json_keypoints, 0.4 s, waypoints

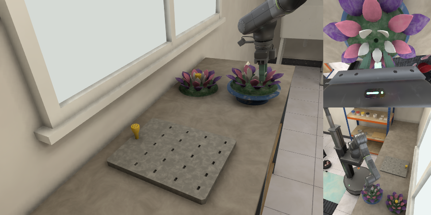R 436 -460 109, -11 0 -99, -1 -100 0, 36. Base. Camera 302 566 547, 46 -73 -50, -87 -49 -8
{"arm": {"points": [448.8, -459.9, 228.7, 436.5, -431.8, 109.4, 435.8, -487.7, 109.4]}, "base": [0.0, 0.0, 0.000]}

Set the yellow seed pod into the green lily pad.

{"arm": {"points": [458.5, -446.0, 267.8, 444.3, -418.6, 148.5, 446.9, -474.4, 148.4]}, "base": [0.1, 0.0, 0.000]}
